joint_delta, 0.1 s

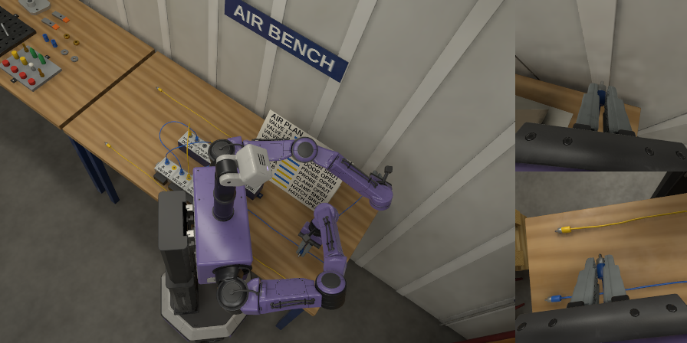R joints 102 9 63 94 -28 -111 62, 370 -45 115, -33 -37 -87, -77 63 2, 13. L joints 100 4 59 47 31 111 61, 705 216 228, 33 73 -59, 84 -51 -17, 13. Torso joints 822. Base. Camera -24 -495 1657, 15 46 -87, 99 -11 11

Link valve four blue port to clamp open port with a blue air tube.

R507557556592397585509487 L560467492448539547350487 B500500500
